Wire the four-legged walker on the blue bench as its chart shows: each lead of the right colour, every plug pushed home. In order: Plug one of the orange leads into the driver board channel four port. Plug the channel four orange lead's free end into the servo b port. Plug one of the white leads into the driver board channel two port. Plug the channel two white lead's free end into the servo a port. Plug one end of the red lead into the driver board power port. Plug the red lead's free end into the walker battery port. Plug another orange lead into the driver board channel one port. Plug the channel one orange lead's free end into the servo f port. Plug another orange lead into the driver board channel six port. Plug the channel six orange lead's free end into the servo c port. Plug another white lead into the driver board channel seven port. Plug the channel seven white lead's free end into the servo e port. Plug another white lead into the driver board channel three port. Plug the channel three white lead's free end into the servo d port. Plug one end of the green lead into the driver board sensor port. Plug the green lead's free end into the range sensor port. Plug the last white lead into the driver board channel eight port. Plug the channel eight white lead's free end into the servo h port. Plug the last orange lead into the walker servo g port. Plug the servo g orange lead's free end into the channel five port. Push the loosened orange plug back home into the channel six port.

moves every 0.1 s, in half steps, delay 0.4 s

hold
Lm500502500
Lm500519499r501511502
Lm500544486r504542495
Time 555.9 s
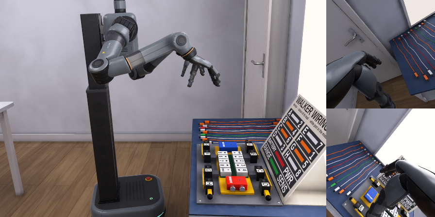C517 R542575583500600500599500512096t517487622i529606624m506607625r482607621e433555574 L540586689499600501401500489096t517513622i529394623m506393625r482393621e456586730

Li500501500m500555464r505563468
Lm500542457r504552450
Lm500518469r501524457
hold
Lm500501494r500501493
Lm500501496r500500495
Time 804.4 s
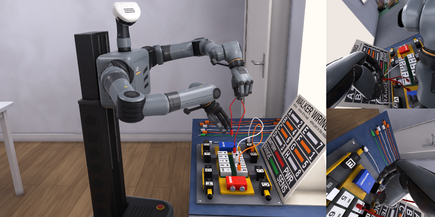C517 R560623561550581471524520595033t517522623i526571624m506572624r485572621e472571491 L578589559500600499470501595000t517462608i524451609m506455563r486457556e550545670

R507464514
R506478510
R502492502
hold
hold
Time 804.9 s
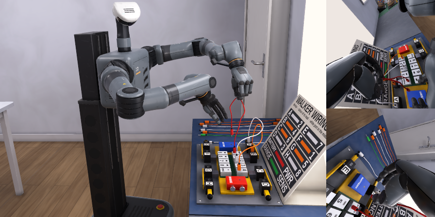C517 R557613565550581470525520595033t517522623i526571624m506572624r485572621e472568491 L578589559500600499470501595000t516462608i524451609m506455563r486457556e550545670

R510512496494500492500t500501500i500499500m500499500r500499500
R522524491487500482500t500503500
R526530489487498480500t500501500
R527534485489498482500t500504499i500498500
R527534483494500488500t500499500i500500501e502512502
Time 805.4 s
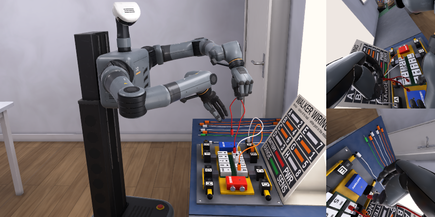C517 R558612566551581470525520595033t517522623i526571624m506572624r485572621e473567491 L578589559500600499470501595000t516462608i524451609m506455563r486457556e550545670

R527532485496500494500e508508504 Le498494498
R526524487i500501500
R518520489
R508512494
hold
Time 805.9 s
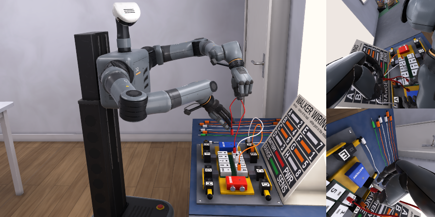C517 R566620562562569463527525593030t517524623i526570625m506571624r485571621e474571492 L578589559500600499470501595000t516462608i524451609m506455563r486457556e550545670

hold
hold
hold
R500498502
hold
hold
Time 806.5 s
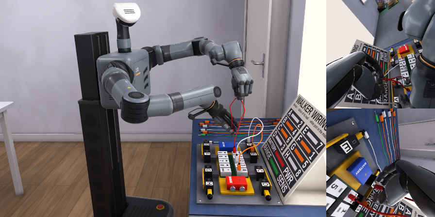C517 R569624560562569463527526593031t517523623i526571625m506571624r485571621e475572493 L578589559500600499470501595000t516462608i524451609m506455563r486457556e549544670

hold
Rt500504500i500495500m500496500r500496500
hold
Rt500504500i500495500m500496500r500496500
Rt500504500i499495500m500496500r500496500
Ri500495500m500496500r500496500
Rt500503500i499495500m500496500r500496500
Rt500503500i499494500m500496500r500496500
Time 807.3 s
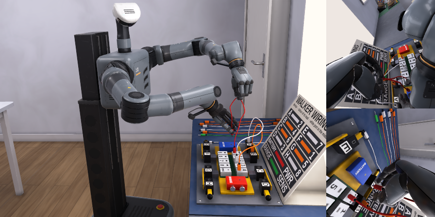C517 R569624560562569463527526593024t517526623i525567625m506568624r486568621e475572493 L578589559500600499470501595000t516462608i524451609m506455563r486457556e549544670

Rt500504500i499494500m500496500r500496500
Rt500504500i499494499m500496500r500496500
Rt500504500i499494499m500496500r500496500
Rt500504500i500495500m500496500r500496500
Rt500504500m500495500r500496500
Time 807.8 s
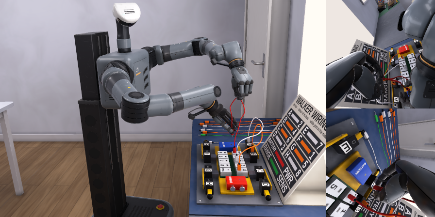C517 R569624560562569463527526593013t517531623i525559625m506562624r486562621e475572493 L578589559500600499470501595000t516462608i524451609m506455563r486457556e549544670

Rt500504499i500499499m500499500r501494500
Rt501513495i500494497m500497498
Rt502521492i499491495m500495497
Rt502521491i499491495m500492495
Ri499490495m500490495r500498500
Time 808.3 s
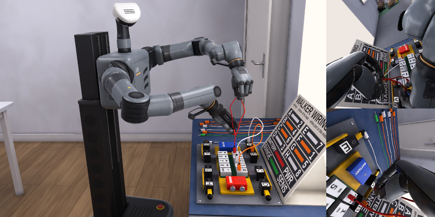C517 R569624560562569463527526593004t517535624i524552625m506557625r487556621e475572493 L578589559500600499470501595000t516462608i524451609m506455563r486457556e549544670

hold
Rt502519492i499489495m500489495
hold
Rt502520492
Rt502521491i499488495m500488495
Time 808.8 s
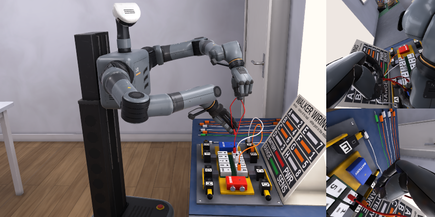C517 R569624560562569463527526593000t517540622i524550623m506559625r487551621e475572493 L578589559500600499470501595000t516462608i524451609m506455563r486457556e549544670

hold
Rt503522490m500487494r500499500
Rt503523490i499487494
Rm500486494
Rt503524489i499486493
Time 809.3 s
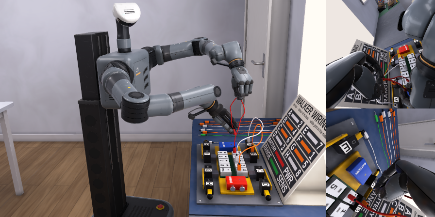C517 R569624560562569463527526593000t517540622i524549623m506559625r487550621e475572493 L578589559500600499470501595000t516462608i524451609m506455563r486457556e549544670

Rt503525488m500486493
Rt504526488i499486493r500499500
hold
Rm500486493
hold
hold
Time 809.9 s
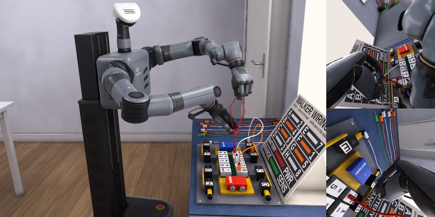C517 R569624560562569463527526593000t517539622i524548623m506558625r487549621e475572493 L578589559500600499470501595000t516462608i524451609m506455563r486457556e549544670

Rt502514495i499493497m500492497
Rt499500500i500499500m500499500
Rt500499500i500501500m500501500r500501500
Rt500499500i500501500m500502500r500502500
Rt500499499i500502499m500502499r500503500
Rt500498499i500503499m500502499r500504500
Rt500492500i501513500m500507499r499511500
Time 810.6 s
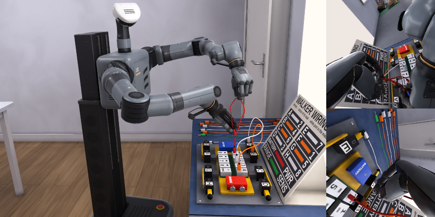C517 R569624560562569463527526593000t517539623i524549623m506559625r487548621e475572493 L578589559500600499470501595000t516462608i524451609m506455563r486457556e549544670

Rt500487501i502518502m500511500r498520500
Ri501516502m500508500
hold
hold
hold
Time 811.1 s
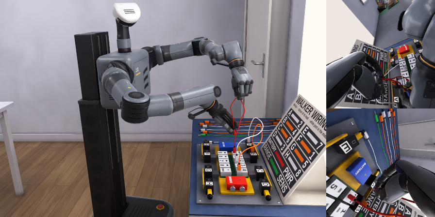C517 R569624560562569463527526593008t517534622i524554623m506563625r487554621e475572493 L578589559500600499470501595000t516462608i524451609m506455563r486457556e549544670

Ri500501500
hold
hold
hold
hold
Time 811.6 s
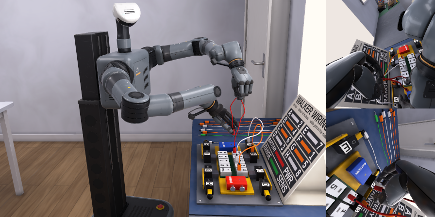C517 R569624560562569463527526593030t517523623i526570625m506571625r485571621e475572493 L578589559500600499470501595000t516462608i524451609m506455563r486457556e549544670

R502500498
R502500496
hold
hold
hold
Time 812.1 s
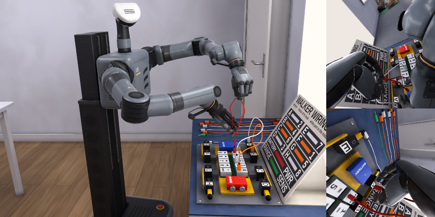C517 R569624560562569463527526593031t516523623i526571625m506571625r485571621e475572493 L578589559500600499470501595000t516462608i524451609m506455563r486457556e549544670

R504500500498500500500
R506500502496500500500
R504500502
R502500500
hold
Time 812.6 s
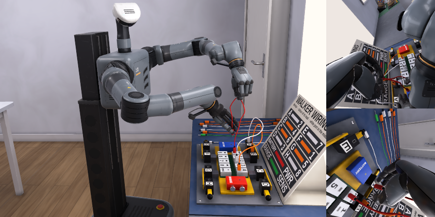C517 R570624559562569463527526593031t516523623i526571625m506571625r485571621e475572492 L578589559500600499470501595000t516462608i524451609m506455563r486457556e549544670

hold
R496498500
hold
R496500500
hold
R500500500
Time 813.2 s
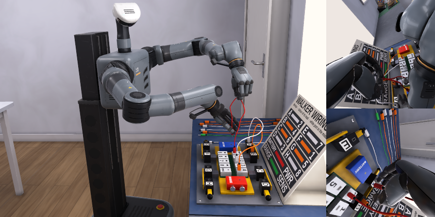C517 R571624559562568462527527592031t516523623i526571625m506571625r485571621e476573493 L578589559500600499470501595000t516462608i524451609m506455563r486457556e549544670

hold
Rt500502500i500497500m500497500r500498500
Rt500504500i499495500m500495500r500496500
Rt500504500i499495500m500495500r500496500
Rt500504500i499494500m500495500r500496500
Rt500503500i499494500m500495500r500496500
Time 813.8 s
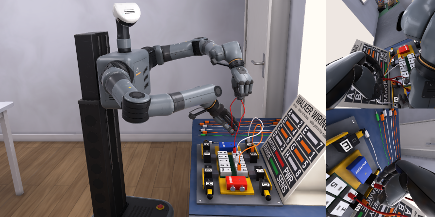C517 R570624559562568462527527592031t516523623i526570625m506571625r485571621e476572493 L578589559500600499470501595000t516462608i524451609m506455563r486457556e549544670

Rt500503500i499494500m500495500r500496500
Rt500503500i499494500m500494500r500496500
Rt500504500i499494500m500494500r500496500
Rt500504500i499494499m500494499r500496500
Rt500499500m500494499r500496500
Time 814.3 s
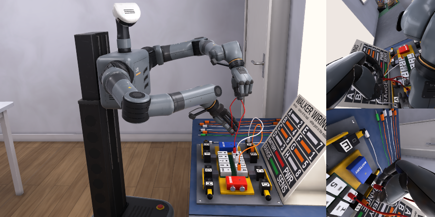C517 R570624559562568462527527592019t517528623i525563625m506564625r486565621e476572493 L578589559500600499470501595000t516462608i524451609m506455563r486457556e549544670

Ri500499499m500495500r500496500
Rt501507499i500496499m500499500r501493500
Rt502521494i499490497m500498498r501492500
Rt504531488i499484493m500495496
Rt505530486i498480490m500494496
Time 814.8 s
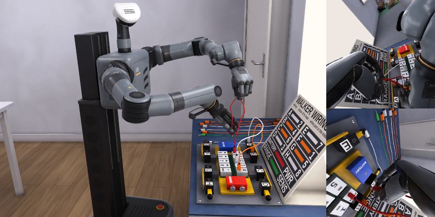C517 R570624559562568462527527592008t516530624i524555625m506554624r486559621e476572493 L578589559500600499470501595000t516462608i524451609m506455563r486457556e549544670

Rt506527488i498476489m500494497r500498500
Rt507524489i498474488m500495498r500498500
Rt508523490
Ri498475488
hold
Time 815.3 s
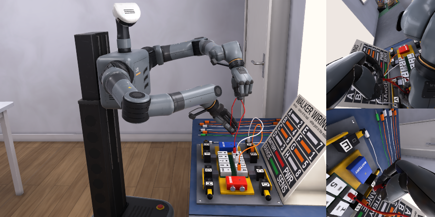C517 R570624559562568462527527592000t514539621i524558626m506550622r487550621e476572493 L578589559500600499470501595000t516462608i524451609m506455563r486457556e549544670

hold
Rt508525489i498476489m500495498r500499500
hold
hold
hold
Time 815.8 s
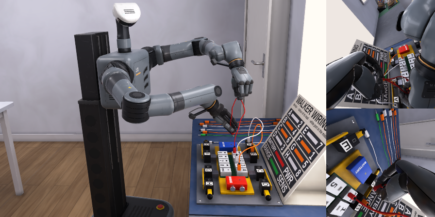C517 R570624559562568462527527592000t514539622i524555625m506549622r487548621e476572493 L578589559500600499470501595000t516462608i524451609m506455563r486457556e549544670

hold
hold
hold
hold
Rt509525489i498475488
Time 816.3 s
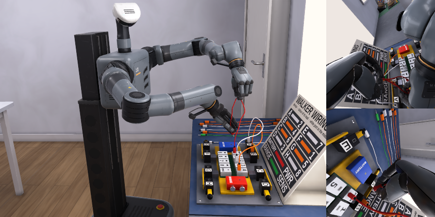C517 R570624559562568462527527592000t514539622i524555625m506549622r487548621e476572493 L578589559500600499470501595000t516462608i524451609m506455563r486457556e549544670

hold
hold
hold
hold
hold
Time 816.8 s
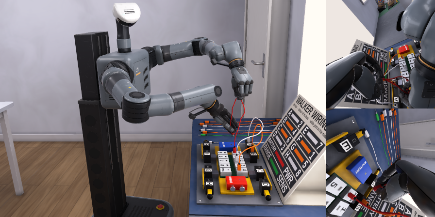C517 R570624559562568462527527592000t514539622i524556626m506549622r487547621e476572493 L578589559500600499470501595000t516462608i524451609m506455563r486457556e549544670

hold
Rt510526489i498473487
hold
hold
hold
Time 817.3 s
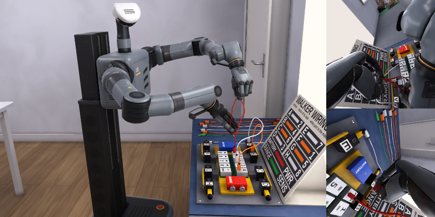C517 R570624559562568462527527592000t514538622i524556626m506548622r487547621e476572493 L578589559500600499470501595000t516462608i524451609m506455563r486457556e549544670

hold
hold
hold
hold
hold
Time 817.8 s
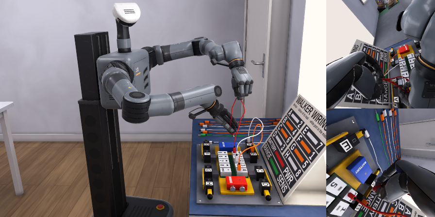C517 R570624559562568462527527592000t516537623i524557626m506548622r487547621e476572493 L578589559500600499470501595000t516462608i524451609m506455563r486457556e549544670

hold
hold
hold
hold
Ri498471486
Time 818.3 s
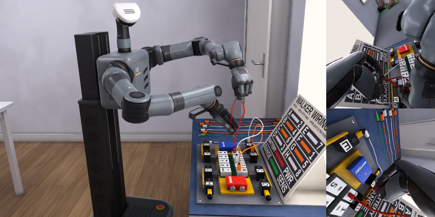C517 R570624559562568462527527592000t516537623i524557626m506547622r487547621e476572493 L578589559500600499470501595000t516462608i524451609m506455563r486457556e549544670

hold
hold
hold
hold
hold
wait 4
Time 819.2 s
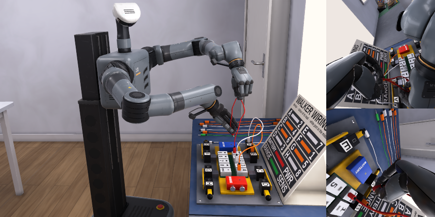C517 R570624559562568462527527592000t517537623i524557626m506546621r487547621e476572493 L578589559500600499470501595000t516462607i524451609m506455563r486457556e549544670

hold
hold
Rt506525489
hold
Rt504515495i499485494m500499500
Rt501502500i500498500m500499500
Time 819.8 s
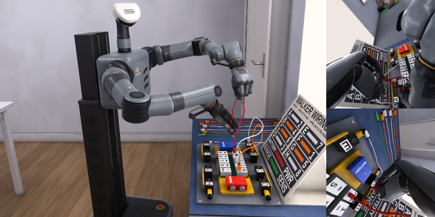C517 R570624559562568462527527592000t517538623i524555626m506546621r487547621e476572493 L578589559500600499470501595000t516462607i524451609m506455563r486457556e549544670

Rt500499500i500501500m500501500r500501500
Rm500502500r500502500
Rt500499499i500501499m500503500r500503500
Rt501499499i501506500m500504500r500504500
Rt501495499i501512498m500511501r499508500
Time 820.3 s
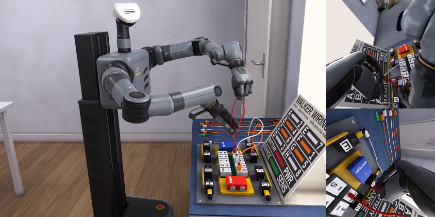C517 R570624559562568462527527592000t517536623i524557627m506546621r487548621e476572493 L578589559500600499470501595000t516462607i524451609m506455563r486457556e549544670

Rt501489500i502517498m500518502r498519501
Rt500490500i501513496m500519503r499516500
Rt500496501i500505499m500511503r499510500
Rt499501500i500498500m500504501
hold
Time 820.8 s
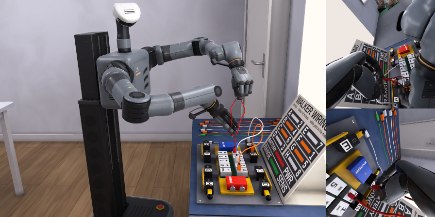C517 R570624559562568462527527592011t517530623i525562627m506554622r487555621e476572493 L578589559500600499470501595000t516462607i524451609m506455563r486457556e549544670

Rt500502500
R498500500
hold
hold
hold
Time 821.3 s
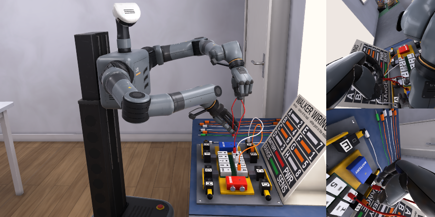C517 R570624559562568462527527592028t517525623i526569624m506568624r486568621e476572493 L578589559500600499470501595000t516462607i524451609m506455563r486457556e549544670

hold
hold
hold
R504504500496500500500
R508510498492500498500
R508508498494500498500
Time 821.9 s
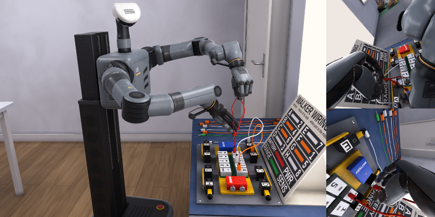C517 R570624559562568462527527592026t517526624i525568624m506568624r486568621e476572493 L578589559500600499470501595000t516462607i524451609m506455563r486457556e549544670

hold
hold
hold
hold
hold
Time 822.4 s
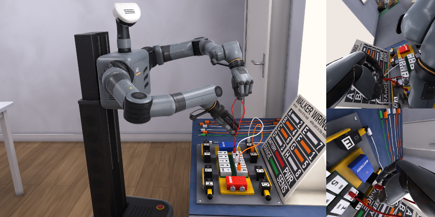C517 R571625559563566459527530591026t517526624i525568624m506568624r486568621e477573493 L578589559500600499470501595000t516462607i524451609m506455563r486457556e549544670

hold
R504498500
R506498500
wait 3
Rt500505500i500496500m500496500r500495500
R500500500
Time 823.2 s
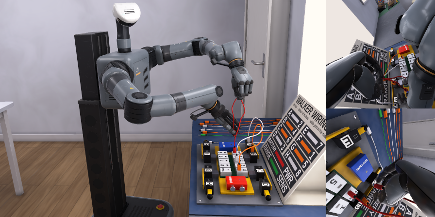C517 R572625559563566459527530591026t517526624i525568624m506568624r486568621e477573494 L578589559500600499470501595000t516462607i524451609m506455563r486457556e549544670

Ri500496500m500496500r500495500
Rt500504500i500496500m500496500r500495500
Rt500504500i500496500m500496500r500495500
Rt500504500i500496500m500496500r500495500
Rt500504500i500496500m500496500r500495500
Rt500504500i500496500m500496500r500495500
Rt500499500i500501500m500495500r500495500
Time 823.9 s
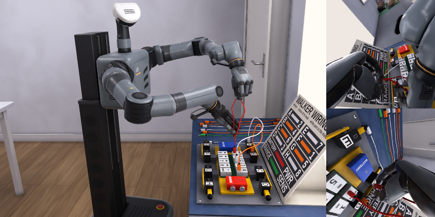C517 R572625559563566459527530591016t517531624i525564624m506564624r486562621e478573494 L578589559500600499470501595000t516462607i524451609m506455563r486457556e549544670

Rt500499500i500501500m500495500r500496500
Rm500495500
Rt500503500i500499500m500501500
Rt501515496i499492498m500498499
Rt503526490i499485495m500495497
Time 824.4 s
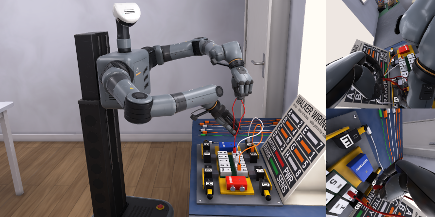C517 R572625559563566459527530591008t517534624i525560625m506557624r487554621e478573494 L578589559500600499470501595000t516462607i524451609m506455563r486457556e549544670

Rt504531485i498481492m500491496
Rt505527487i498479491m500493496
Ri498478491m500494497r500499500
Rt507525488
Rt508525488i498478490
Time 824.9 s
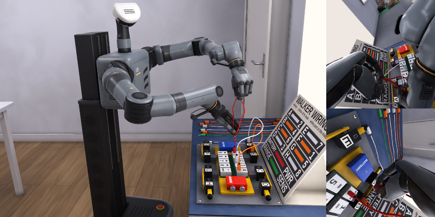C517 R572625559563566459527530591001t516539623i525560625m506553624r487552621e478573494 L578589559500600499470501595000t516462607i524451609m506455563r486457556e549544670

hold
hold
hold
hold
hold
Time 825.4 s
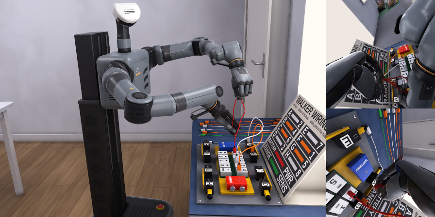C517 R572625559563566459527530591000t514541622i525560625m506551623r487551621e478573494 L578589559500600499470501595000t516462607i524451609m506455563r486457556e549544670

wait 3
Rt509525488i498477490
hold
hold
R498500502508502502500 L500506502
R498502502518502501500 L500512502
R498504502524504501500 L500516504
R496504502526506503500 L498516504
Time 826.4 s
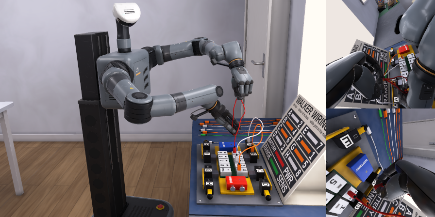C517 R572625559563566459527530591000t515541622i525560625m506551623r487551621e478573494 L578589559500600499470501595000t516462607i524451609m506455563r486457556e549544670

R496504502528504503500 L500520506
R496502504528504501500 L500522506
R496504502528506503500e480506495 L500524506
R498504502528506503500t509525488 L500524506
R498504502528504501500 L500526506
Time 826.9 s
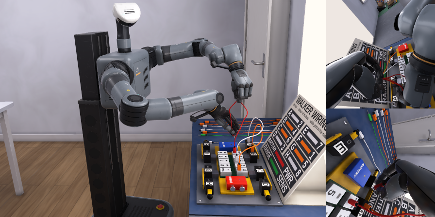C517 R571626560560575471530513594000t515541622i525560625m506551623r487551621e474575493 L578593560500600499470501595000t516462607i524451609m506455563r486457556e550546670

R496504502528504503500 L500526506
R496504502528506503500 L500522506
R496506504528506503500 L500518504
R496508502528504503500 L498516504
R496512502526504501500t507524489i498475489m500495498r500499500 L498516504
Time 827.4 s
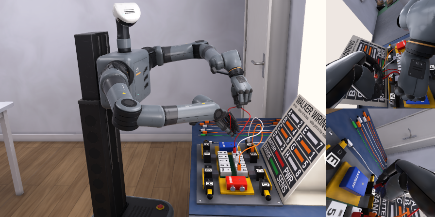C517 R570627562557582489535488593000t516541622i525561625m506550622r487551621e468578491 L578599561500600499470500595000t516462607i524451609m506455563r486457556e550549672

R498522500516504499500 L500512504
R498530500506502500500 L500510502
R500520500
R500508502502500500500
L500500502
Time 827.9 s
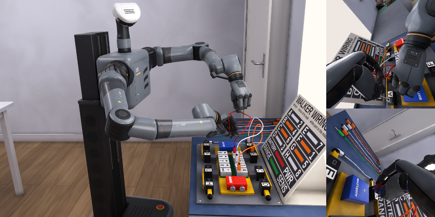C517 R569629563554584507539467586000t517542622i525560625m506549622r487551621e461587493 L578604562500600499470501595000t516462607i524451609m506455563r486457556e550551673

hold
L500500500
hold
R500500500498500506500
R504500500499498516500
